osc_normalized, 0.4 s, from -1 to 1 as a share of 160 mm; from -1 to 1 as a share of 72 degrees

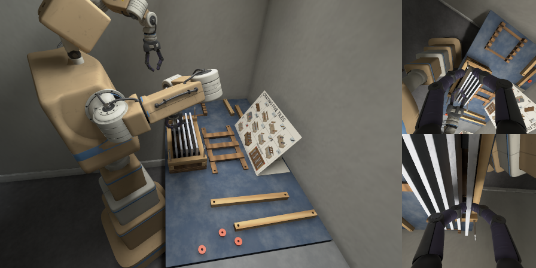R 326 -49 167, 13 29 -95, -89 46 2, 3, tips 0 -11 145, 0 9 146. L 385 207 392, 0 0 -100, 100 3 0, 14, tips 0 16 146, 0 -15 146. Base. Camera -43 -737 821, 47 57 -68, 79 -62 2

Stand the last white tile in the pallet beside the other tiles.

[0.002, -0.004, -0.034, 0.000, 0.000, 0.000, 1.00, 0.000, 0.000, 0.000, 0.000, 0.000, 0.000, 0.000, 0.000, 0.000, 0.000, 0.000, 0.000, 0.78, 0.000, 0.000, 0.000, 0.000, 0.000, 0.000, 0.000, 0.000, 0.000]
